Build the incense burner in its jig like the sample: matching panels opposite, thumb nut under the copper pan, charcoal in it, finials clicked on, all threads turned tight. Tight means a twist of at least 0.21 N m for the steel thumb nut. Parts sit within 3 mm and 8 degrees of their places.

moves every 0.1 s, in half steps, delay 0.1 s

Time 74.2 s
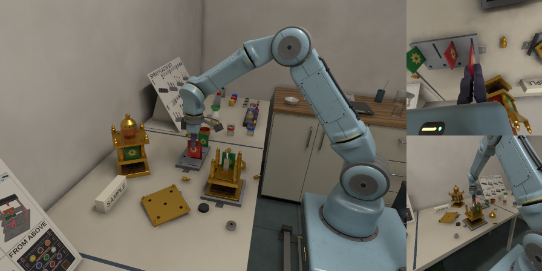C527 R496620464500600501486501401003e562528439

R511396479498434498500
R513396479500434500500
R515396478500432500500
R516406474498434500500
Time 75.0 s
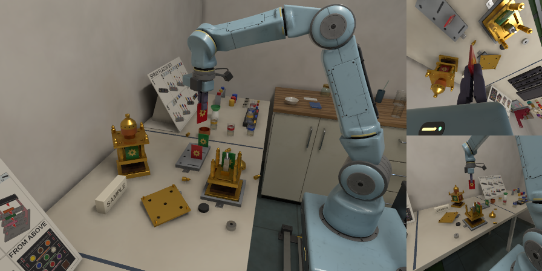C527 R504581451500600500575500434003e582515430

R545522431498448500500
R533546448498462500500
R518574472500478500500
R508594489500490500500
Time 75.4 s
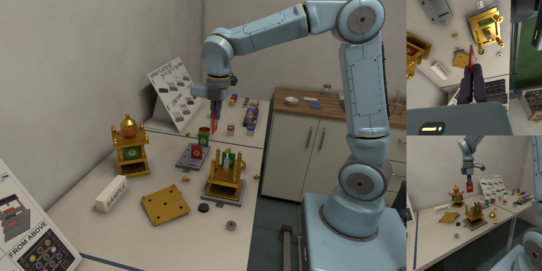C527 R514585437500600500595500468003e591511423

R502602498
R500602500
R500586498500498502500
R500566500
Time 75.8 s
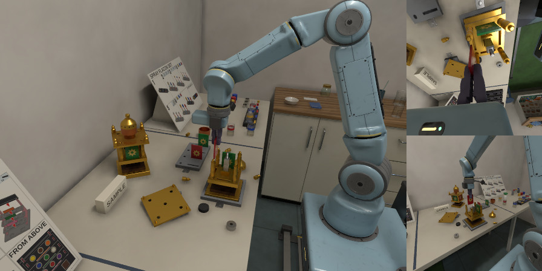C527 R515606436500600500596500472003e584514427

R502540500
R500520500
hold
hold
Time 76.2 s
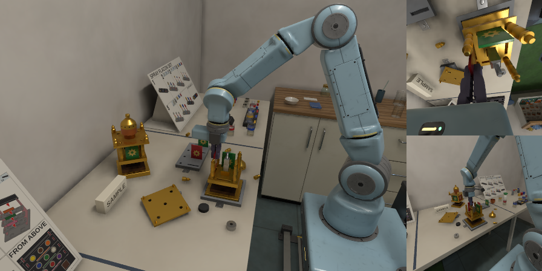C527 R515616436499600500596500473003e580516430

R500500500
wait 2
R502502500
R502504502
R500508502
R500510500500500498500
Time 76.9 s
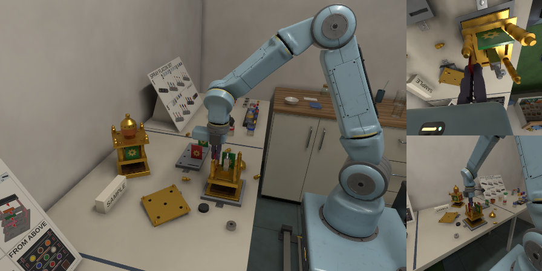C527 R515617436499600500596500473003e580516430

R500512500
R500512500
R500510500
R500508500
